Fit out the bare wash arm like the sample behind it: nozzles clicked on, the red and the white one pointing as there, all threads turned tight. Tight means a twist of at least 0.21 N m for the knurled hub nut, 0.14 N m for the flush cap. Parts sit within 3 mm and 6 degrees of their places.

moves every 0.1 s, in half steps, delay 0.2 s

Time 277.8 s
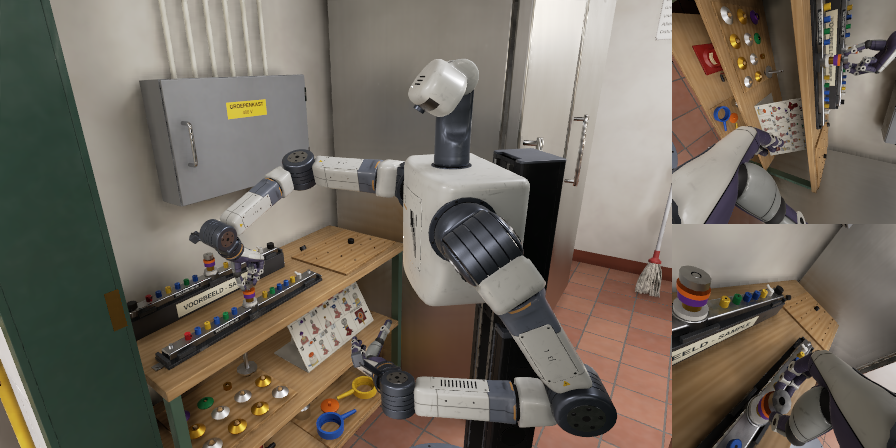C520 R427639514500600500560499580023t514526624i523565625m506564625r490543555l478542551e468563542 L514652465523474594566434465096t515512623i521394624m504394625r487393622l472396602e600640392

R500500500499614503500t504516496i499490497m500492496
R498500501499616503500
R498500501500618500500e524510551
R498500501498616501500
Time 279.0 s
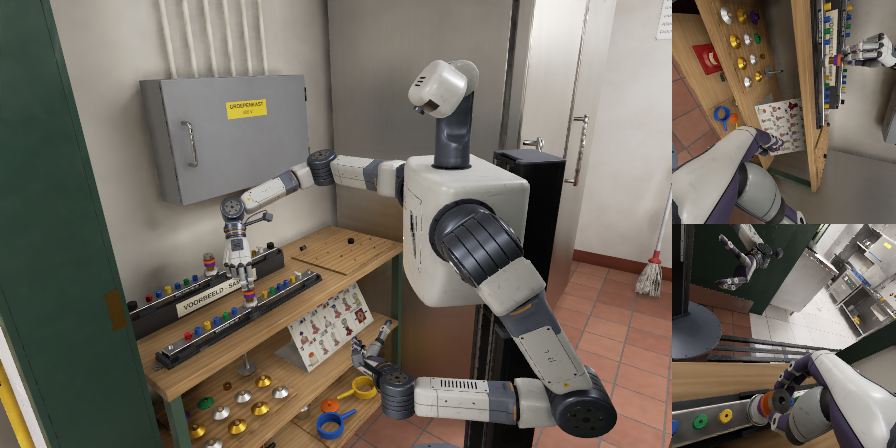C520 R427639514501600501507501400023t515527624i524565625m506564625r490543555l478542551e490567574 L514652465523474594566434465096t515512623i521394624m504394625r487393622l472396602e600640392

hold
hold
R501500502498494501500t502508499i499495499m500496499
R501500502500482500500t500499500i500499500m500499500
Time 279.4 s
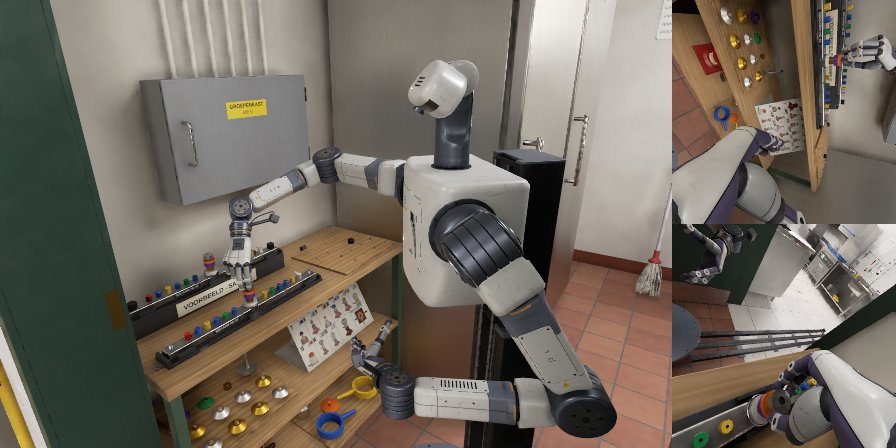C520 R427639514500600500502500400023t515526624i524565625m506564625r490543555l478542551e491567575 L514652465523474594566434465096t515512623i521394624m504394625r487393622l472396602e600640392

R499500503500446500500t500498500i500502500m500502500
R499502503502408499500t500496500i500503500m500504500
R500502500500388500500
R500502500500386500500t500499500
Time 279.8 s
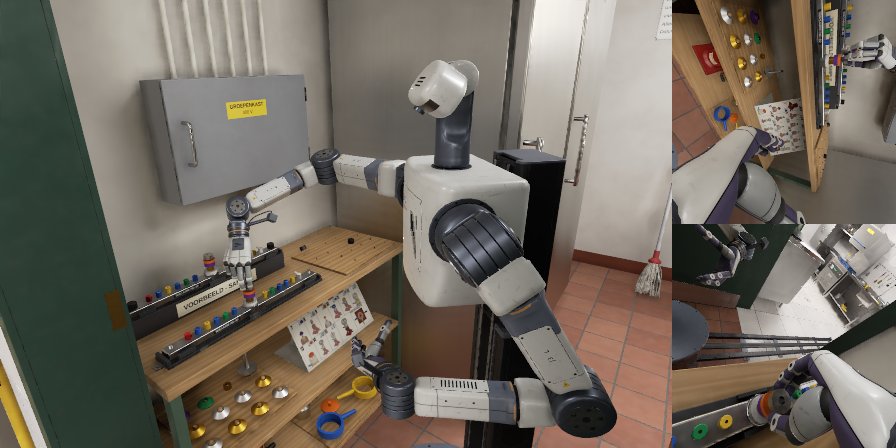C520 R427639514500600500527500404027t515525624i524568626m506567625r490543555l478542551e484569568 L514652465523474594566434466096t515512623i521394624m504394625r487393622l472396602e600640392

R502500499500384500500m500500499
R502498499502382499500i500502500m500501500r500499502l500499501
R500498500502384499500r500500503l500500503
R499500498502384499500r500500504l500499503e470482439
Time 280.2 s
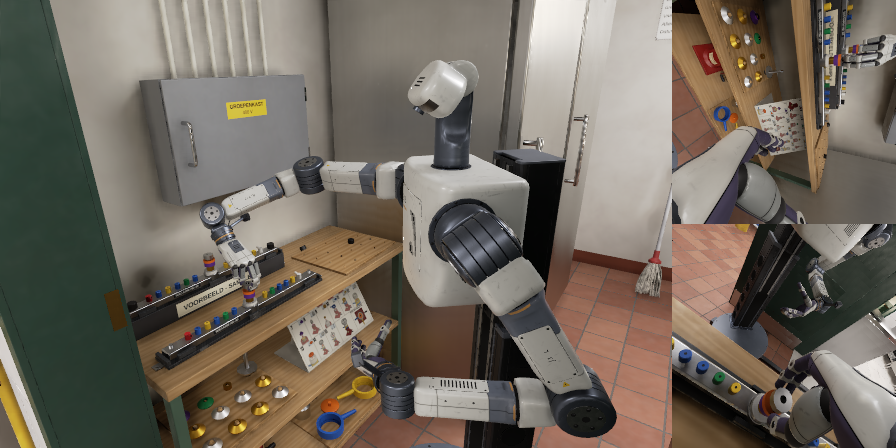C520 R427640515500600499589500454031t515523624i524569626m506569625r490543556l478542551e473571552 L514652465523474594566434465096t515512623i521394624m504394625r487393622l472396602e600640392

R499500498503384501500m500501500r500500504l501498506
R500498500503384501500r500497506
R500498500500384500500r500498505l500500503
R500500500500384500500r500498503l500500502
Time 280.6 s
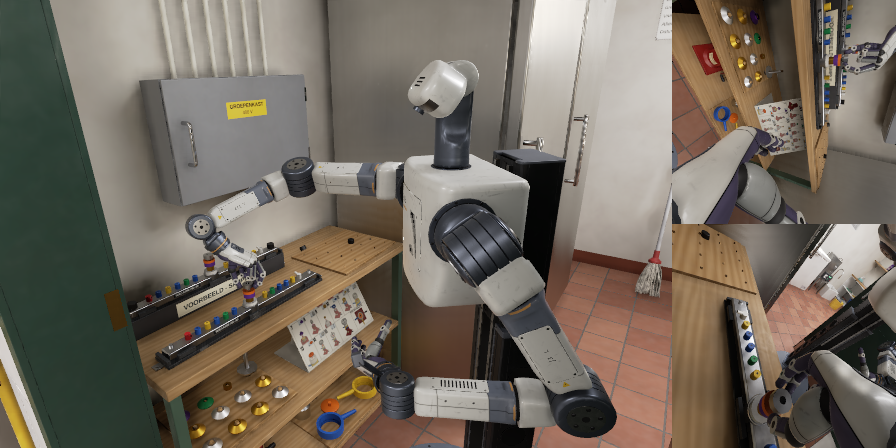C520 R427640514500600500594500535032t515523624i524571626m506570625r490543561l478539556e468566543 L514652465523474594566434465096t515512623i521394624m504394625r487393622l472396602e600640392

R500500500502384499500r500500502
R500500500502386499500e516458526
R500500500500386500500l501500501
R500500500499384498500
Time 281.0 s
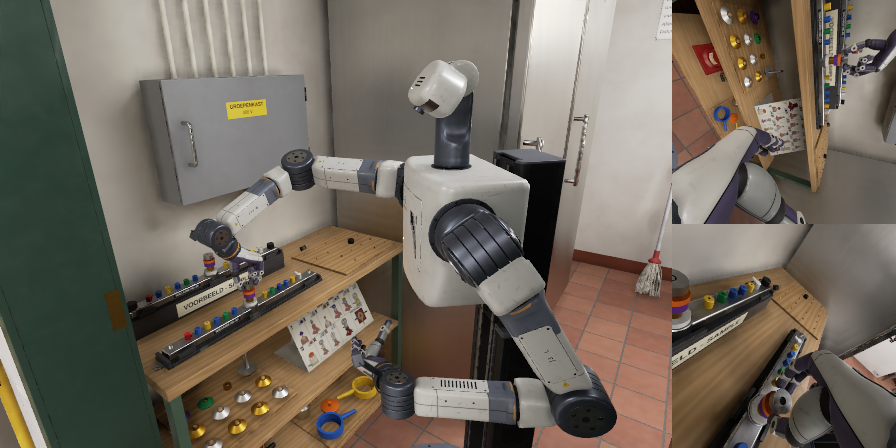C520 R427640515500600500538500593032t515523624i524571626m506570625r490540565l478539559e470560545 L514652465523474594566434465096t515512623i521394624m504394625r487393622l472396602e600640392

R500500500499384498500
R501500502500386500500
R503500501500386500500e556496581
R502500499500384500500e568512591
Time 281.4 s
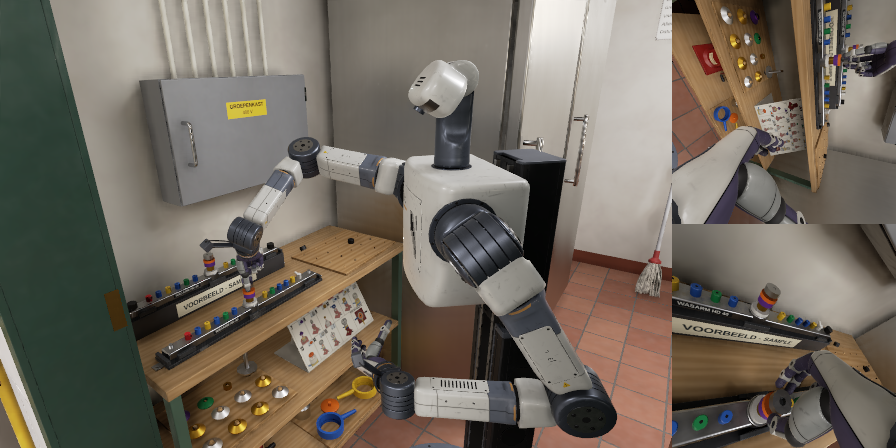C520 R427640514501600500457500591032t515523624i524571626m506570625r490541566l479539559e477554557 L514652465523474594566434465096t515512623i521394624m504394625r487393622l472396602e600640392

R500500500498386501500e575528592
R498500501498392501500
R499500503499432503500
R499500503499472503500
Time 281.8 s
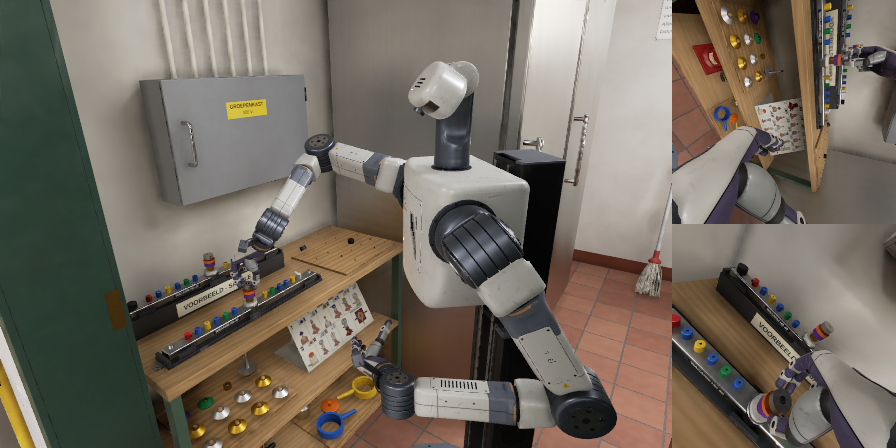C520 R427639514501600500402501522032t515523624i524571626m506570625r490541566l479539559e491557574 L514652465523475594567434466096t515512623i521394624m504394625r487393622l472396602e600639392

hold
hold
hold
hold
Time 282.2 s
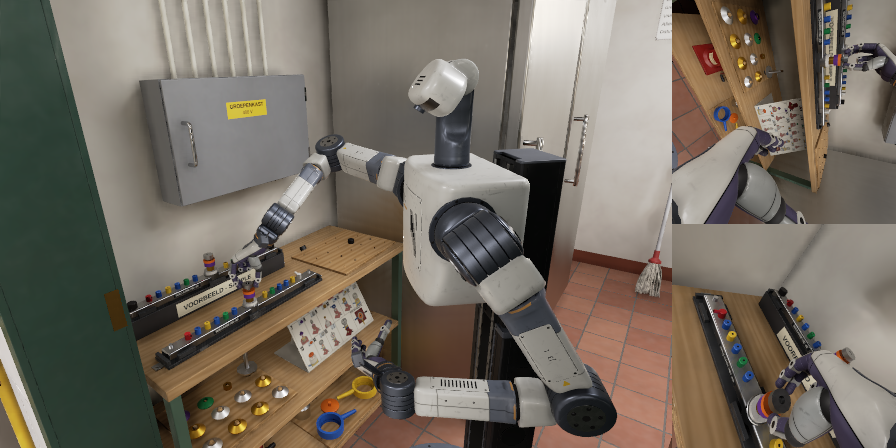C520 R427639514499600500400499509032t515523624i524571626m506570625r490541566l479539559e494558577 L514652465523474594566434465096t515512623i521394624m504394625r487393622l472396602e600639392

R498500501499504498500t500504500i500494499m501496500
R499500498499506498500
R499500498500514500500t500504500i500494500m500496500
R500500500502528499500t500499500i499499500m500495500
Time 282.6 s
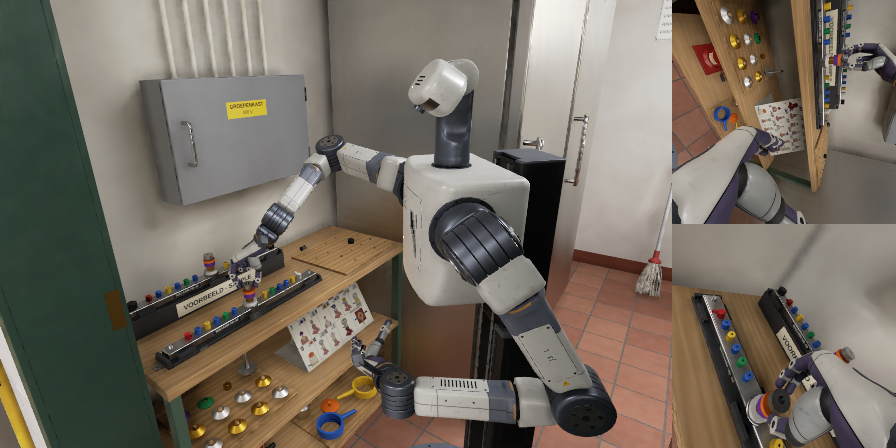C520 R427639515500600500401500511028t515524624i524568625m506568625r490541566l479539559e493558576 L514652465523474594566434465096t515512623i521394624m504394625r487393622l472396602e600639392

R500502500502562499500t500501500i499500500m499500500
R500502500500594500500t501507499i499497499m500498499
R500502500500610500500t501514497i499494499m500495498r500500497l500500498e432510425
R500500500500614500500t502518495i499491498m500492497
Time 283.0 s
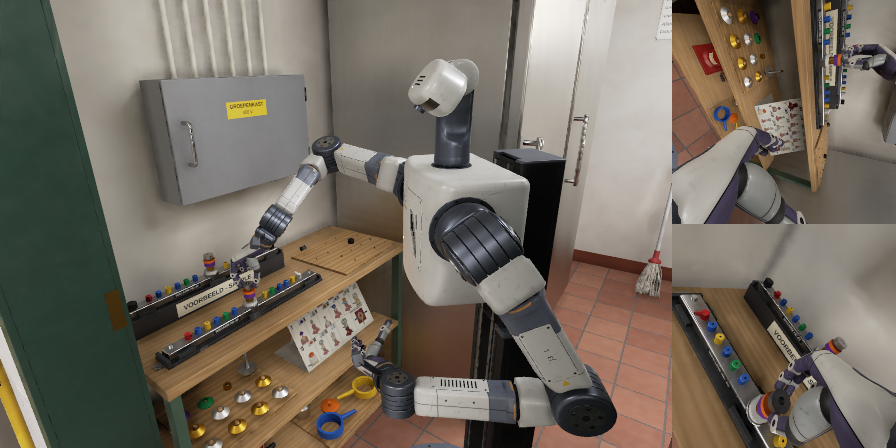C520 R427640514500600500409500541027t515525625i524566625m506567626r490541566l479539559e486559570 L514652465523475594566434466096t515512623i521394624m504394625r487393622l472396602e600639392

R498498501503614501500l501500497
R498500501502616499500t504517495i499490497m499492497r499500497
R498500501502614499500l501500498e461516435
R498500501500614500500m500493498r500500497l500500498e468504440
